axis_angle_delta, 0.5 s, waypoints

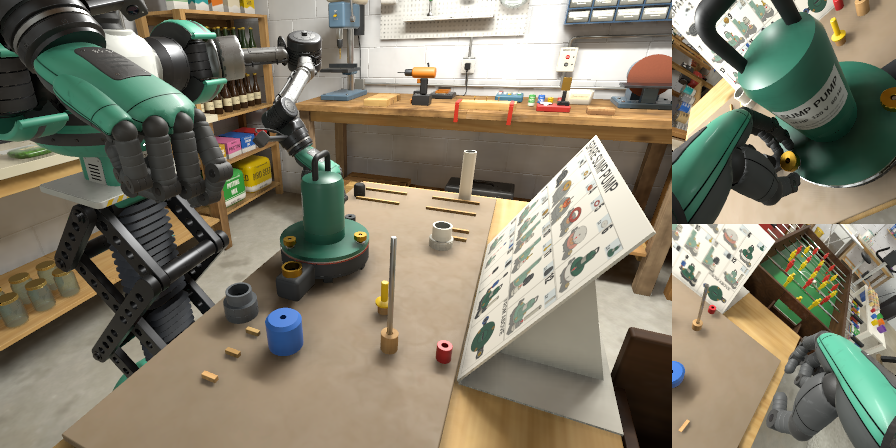R 535 -360 1124, 0 1 -100, 100 7 0, 14, tips 18 26 107, 17 68 108, 7 43 74, -10 41 66, -22 39 60. L 435 114 914, -3 1 -100, -100 0 3, 28, tips 15 -25 124, 25 -68 125, 6 -69 125, -10 -41 60, -21 -40 55. Base. Camera 793 -582 1254, -38 82 -43, 91 41 -3

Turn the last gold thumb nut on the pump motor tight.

right position: 0.0 0.0 0.0; gripper: 1.4; thumb: 0.0 0.0 0.0; index: 0.0 0.0 0.0; middle: 0.0 0.0 -0.1; ring: 0.0 0.0 0.0; little: 0.0 0.0 0.0
left position: 0.0 0.0 0.1; rotation: -0.34 -0.36 0.87 22.4; gripper: 2.6; thumb: 0.0 -0.1 0.0; index: -0.1 0.1 0.0; middle: 0.0 0.1 0.0; ring: 0.0 0.1 0.5; little: 0.1 0.1 0.4
base: 0.0 0.0 0.0
